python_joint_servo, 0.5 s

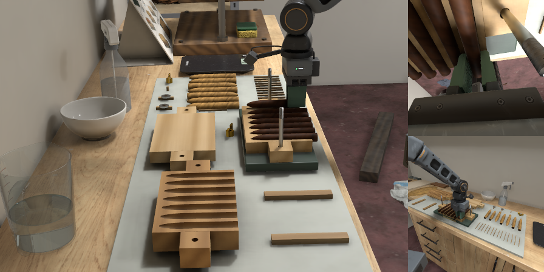R joints 32 16 115 0 50 -13, 398 -210 78, 0 0 -100, -32 -95 0, 17. Torso joints 512. Base. Camera 987 962 557, -28 -88 -40, -95 32 -3
arm.servo_j([0.556, 0.273, 2.006, -0.001, 0.864, -0.226])
arm.gripper.move(0.017)
torso.move(0.512)
base.move(0.000, 0.000, 0.000)

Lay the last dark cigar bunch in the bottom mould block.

arm.servo_j([0.556, 0.287, 2.014, 0.000, 0.841, -0.227])
arm.gripper.move(0.032)
